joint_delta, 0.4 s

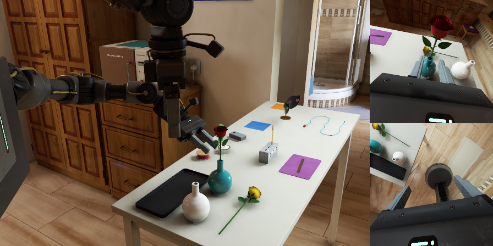R joints 150 -13 -131 91 -27 57 -155, 454 50 386, 0 0 -100, 0 -100 0, 110. L joints 39 69 -43 90 -37 19 58, 599 418 147, 60 -64 -48, -73 -69 1, 36. Torso joints 733. Camera 414 -565 613, 10 93 -36, 99 -12 -3

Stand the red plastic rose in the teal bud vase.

L465566524529519545521500
